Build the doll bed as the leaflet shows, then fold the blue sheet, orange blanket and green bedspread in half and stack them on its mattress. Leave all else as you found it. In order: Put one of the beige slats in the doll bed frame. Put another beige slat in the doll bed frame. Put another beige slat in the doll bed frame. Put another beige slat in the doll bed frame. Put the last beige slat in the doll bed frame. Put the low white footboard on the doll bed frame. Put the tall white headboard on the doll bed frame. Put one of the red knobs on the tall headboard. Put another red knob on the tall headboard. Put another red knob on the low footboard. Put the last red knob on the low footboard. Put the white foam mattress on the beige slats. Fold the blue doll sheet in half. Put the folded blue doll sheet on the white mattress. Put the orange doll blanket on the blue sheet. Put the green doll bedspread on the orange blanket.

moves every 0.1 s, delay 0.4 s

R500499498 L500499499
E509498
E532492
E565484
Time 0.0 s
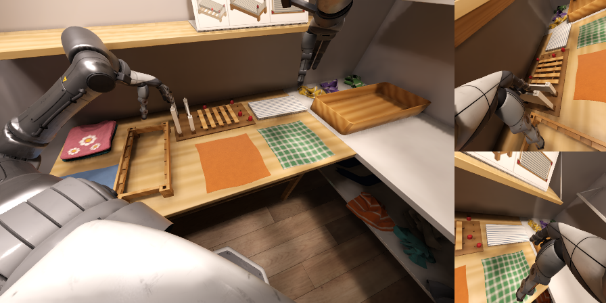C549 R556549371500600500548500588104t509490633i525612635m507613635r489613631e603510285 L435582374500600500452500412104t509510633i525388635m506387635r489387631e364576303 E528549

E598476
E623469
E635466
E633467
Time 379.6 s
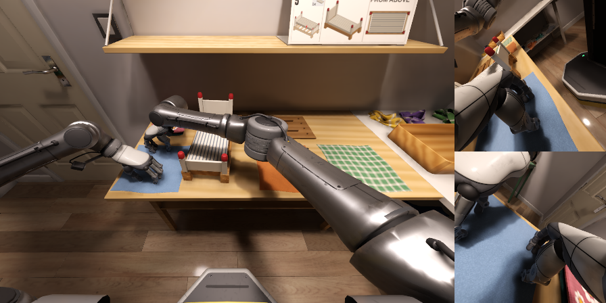C545 R425622374500600504400500503044t514521634i525581635m507581635r489581631e525567328 L424622334500600500400500502044t514479634i525419635m506419635r489419632e349570267 E500545

R502499499500500500500t496477507i501511504m501504503r500501500 L501501498t498497500i500504500r500507500
R501498498t494470508i501515505 L501499499t497504503i500502501m500503501r500507500
R501499498t495471507i501517504 Lt498502502i500503500m500503501r500506500
Rt498490502i501514503m500503501 Lt498499501i500504500m500503501r500505500
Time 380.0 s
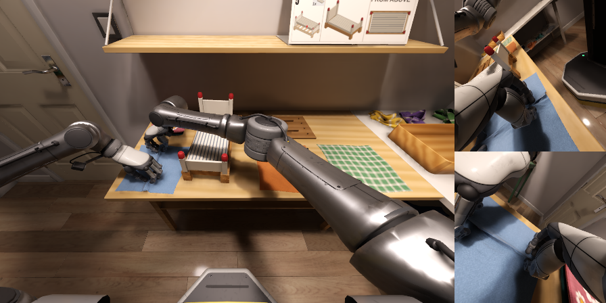C545 R425623374500600504400500503002t519550626i524565631m506571632r489575631e525567328 L424622334500600500400500502000t519449626i523437631m506429632r489425632e349570267 E500545

Ri501511502 Lt499497499i500505499m500504500r500504500
Lt499496499i500505499r500504500
Rt500501500i501508501 Lt499499500i500503500
Lt498504502i500500501m500500501r500502500
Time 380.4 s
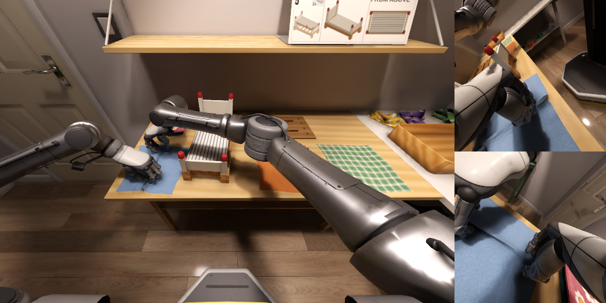C545 R425622374500600504400500503036t514523634i524575635m507576636r489577631e525567328 L424622334500600500400500502000t519451629i523438633m506433633r489433632e349571267 E500545

Rt500501499i501506500 Lt498506503i500499501r500502500
Lt498505503i500498501
Ri501505500 Lt498505502r500502500
Ri501504500 Li501497501m500499501
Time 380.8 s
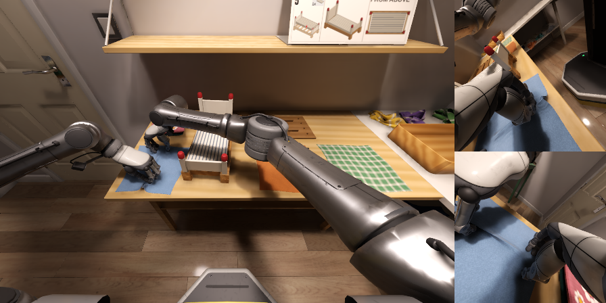C545 R425622374499600504400499503037t514524635i525578636m507577636r489577631e525567328 L424622334500600500400500502000t519451629i524440633m506437633r489437632e349570267 E500545

Lt499505501r500502500
Ri501503501 Li501497501
Rt500501500 Lt499505502
Ri500501501m500499499
hold
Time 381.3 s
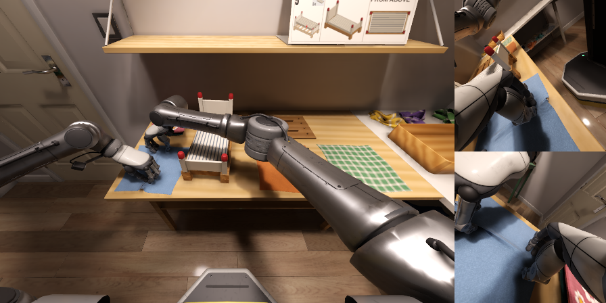C545 R425622374499600504400499503037t514525634i525579635m507577636r489577631e525567328 L424622334500600500400500502003t517457632i524439634m506436634r489440632e349570267 E500545

R501503499i500501501 Li500498501
Rm500501500
Ri501500500
R501503499
R501502499
Ri500499500
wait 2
R501503499
Ri500498500
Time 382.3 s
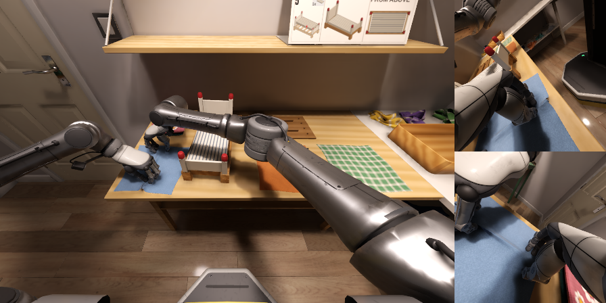C545 R424622374499600504400499503036t514525634i525577635m507577635r489577631e525567328 L424622334500600500400500502005t517458633i524438634m506436635r489441632e349570267 E500545

R502502499
hold
Ri499498500
R502503499
Ri499497500
R502502499
hold
Ri500497500
hold
hold
Ri500496499
hold
hold
Ri501498500
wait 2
